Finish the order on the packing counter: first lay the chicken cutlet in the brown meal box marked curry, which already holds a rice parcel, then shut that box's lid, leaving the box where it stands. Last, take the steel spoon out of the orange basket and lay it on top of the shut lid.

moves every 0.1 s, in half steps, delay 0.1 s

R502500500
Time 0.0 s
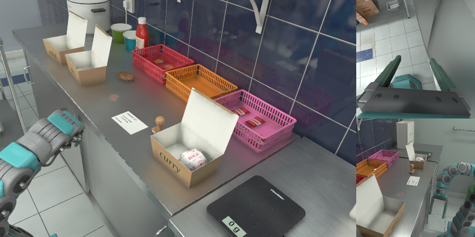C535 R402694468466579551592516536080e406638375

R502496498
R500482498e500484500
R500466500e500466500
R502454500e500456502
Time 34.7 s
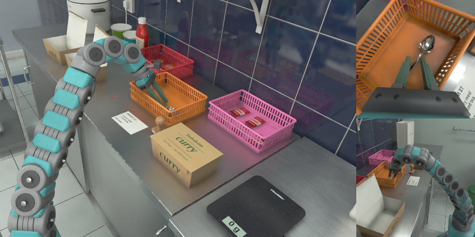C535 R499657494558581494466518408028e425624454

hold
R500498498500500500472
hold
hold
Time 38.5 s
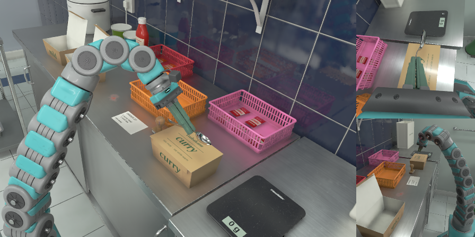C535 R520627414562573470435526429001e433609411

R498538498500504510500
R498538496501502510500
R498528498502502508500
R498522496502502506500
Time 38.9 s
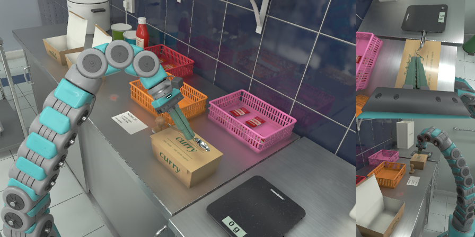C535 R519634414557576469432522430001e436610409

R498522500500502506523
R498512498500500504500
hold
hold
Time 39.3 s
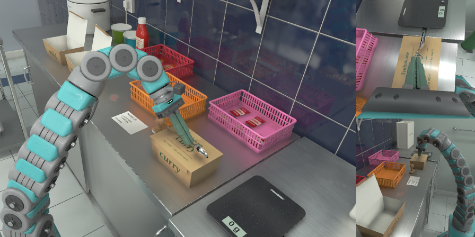C535 R519637414554578469431520431003e437611409

hold
hold
hold
hold
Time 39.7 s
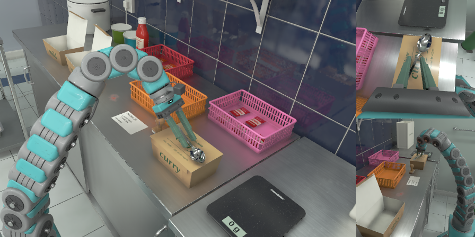C535 R519637414554578469431520430024e437611409

R484480505496500494500
R469460516493498488476
R458458530491488486500
R458466540493480488500e446486489
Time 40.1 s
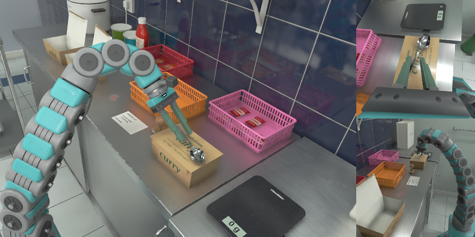C535 R514631418561572467435521427024e430609408

R462480546494472492500e453488480
R467492552496466496500
R467498554498462498500
R467502556496462498500
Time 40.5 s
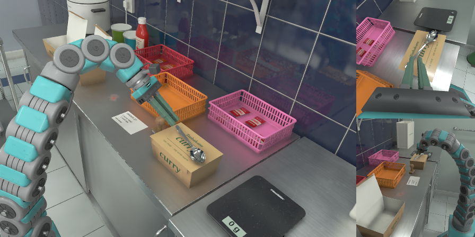C535 R506629429571567479455520413000e421607403

R467500556496462498500
R467498558496460498500
R465500558496460498500
R465500556498462496500
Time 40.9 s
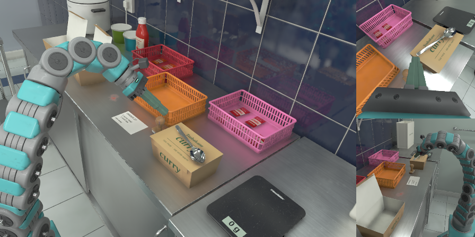C535 R499629442576565497482517403000e418607397

R465500558498462496500
R465500558496462498500
R465500558496462498500
R465500558496460498500
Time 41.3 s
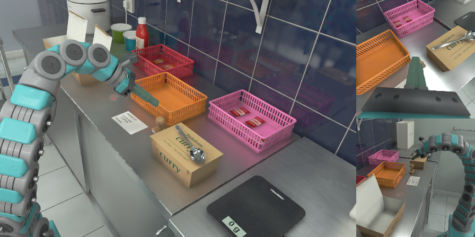C535 R490629457575563518513513402000e417608393

R463500558496460498500
R463500556496462498500
R463500556496462496500
R463502556496462496500
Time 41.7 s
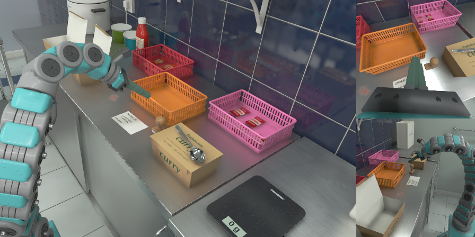C535 R483629468570562534537509407000e419609390

R463504556496462498500
R465508554496462498500
R472528547494464498500
R480552539492468500500
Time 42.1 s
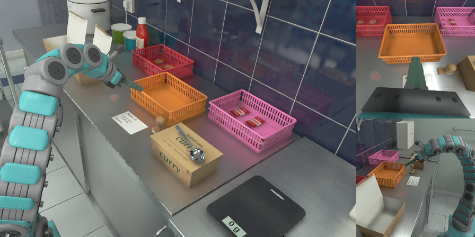C535 R476633480560563549561504421000e424611390

R495568526492476502500e534522494
R507576514492484504500
R519566513494490502500
R531548520498494502500
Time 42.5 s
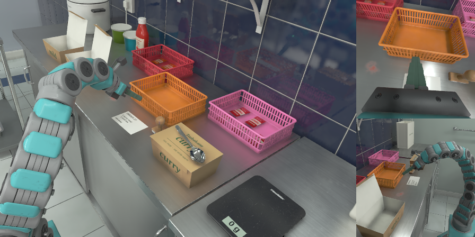C535 R477648485553566553570500429000e431616390

R541526530
R548508540
R552500545502500498500
R552498545502502496500
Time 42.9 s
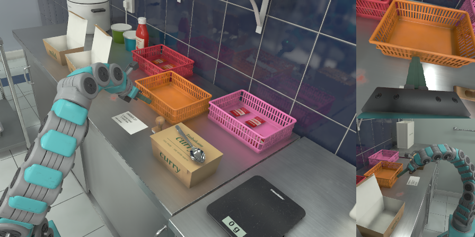C535 R487651493552567553571500430000e437618398

R552498541504504496500
R552498541504504496500
R554496541
R552496543504502496500
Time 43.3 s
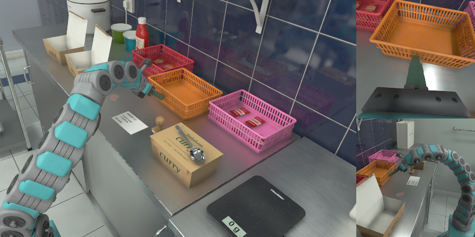C535 R498651503553566553570500429000e441621409

R554496543504502494500
R552496543504502494500
R548494538504504494500
R540496534
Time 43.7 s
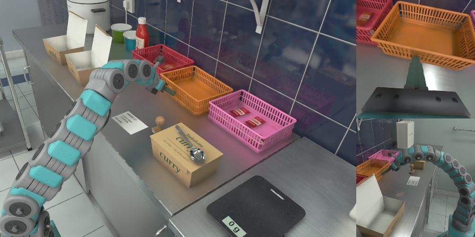C535 R509652512555564554569500428000e444624422

R525494517
hold
hold
hold
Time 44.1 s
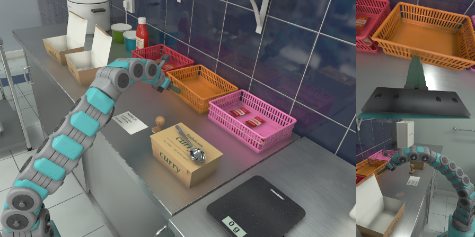C535 R513651514556563554569500428000e444625426

hold
hold
R500498500
hold
hold
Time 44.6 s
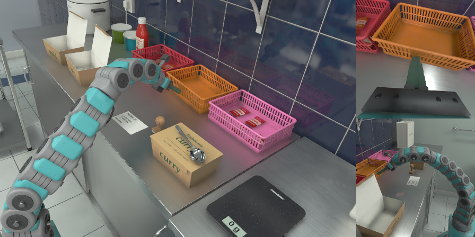C535 R513651515557563554569500428000e444625426

hold
R479476483502500498540
R460452466502500498540
R444436453502500498540
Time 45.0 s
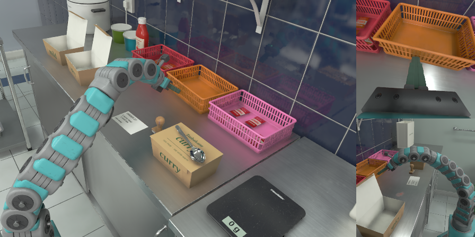C535 R510648513557562554569500427000e442622421

R440432455502500498540
R448440459502500498540
R462456468502502500540
R479476481500500500540
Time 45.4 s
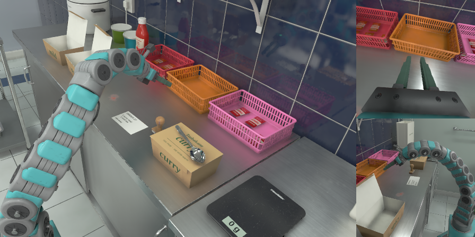C535 R498636504559559555568500427034e435616413

R492488492500500500540
R500496496500500500533
hold
hold
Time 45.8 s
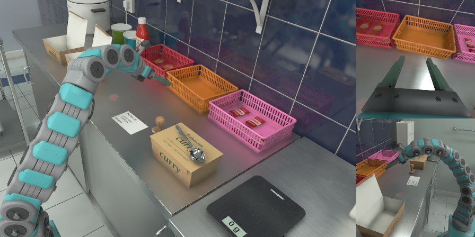C535 R496634503559560555568499427070e435615412

R500496498
hold
hold
hold
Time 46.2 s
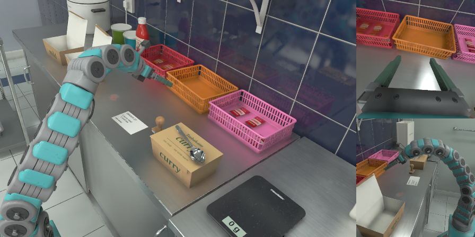C535 R496634503559560555568499427080e435615412

hold
hold
hold
hold
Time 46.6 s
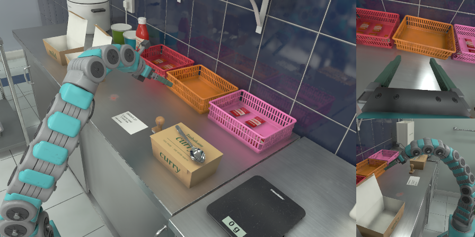C535 R496634503559560555568499427080e435615412

hold
hold
hold
hold
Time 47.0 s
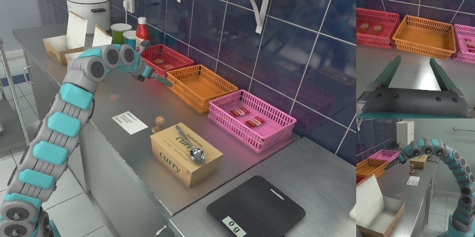C535 R496634503559560555568499427080e435615412

done
